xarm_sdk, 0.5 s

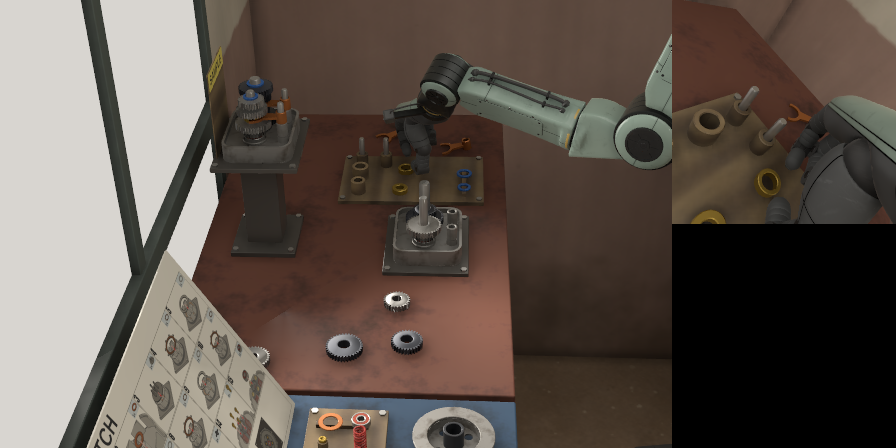R 633 -97 27, 2 -2 -100, 65 -76 3, 19, tips 22 29 129, 23 83 131, 8 52 89, -14 48 80. Base. Camera -75 1550 1079, 39 -74 -55, -90 -44 -5
arm.set_servo_cartesian([632.9, -96.9, 26.5, 178.5, 0.1, 40.5])
arm.set_gripper_position(142)
arm.move_thumb(22.4, 29.4, 128.8)
arm.move_index(22.8, 83.2, 130.5)
arm.move_middle(7.9, 52.4, 89.5)
arm.move_ring(-13.6, 48.3, 79.7)
base.move(0.0, 0.0, 0.0)

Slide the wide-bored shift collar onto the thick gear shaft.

arm.set_servo_cartesian([637.4, -96.6, 18.3, 178.4, -0.1, 40.5])
arm.set_gripper_position(144)
arm.move_thumb(22.4, 29.4, 129.2)
arm.move_index(22.7, 83.8, 130.9)
arm.move_middle(8.0, 52.4, 89.6)
arm.move_ring(-13.6, 48.3, 79.8)
base.move(0.2, 0.0, 0.0)
